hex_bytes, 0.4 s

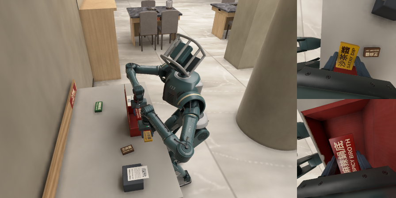R -77 930 1043, 0 100 0, -98 0 -20, 57. L -15 904 804, -1 100 0, -98 -1 -18, 51. Base. Camera 1810, 0 61 80, 100 1 0

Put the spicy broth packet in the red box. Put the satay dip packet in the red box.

8037F7AD781D7FD80284A800800800800800800929800800800
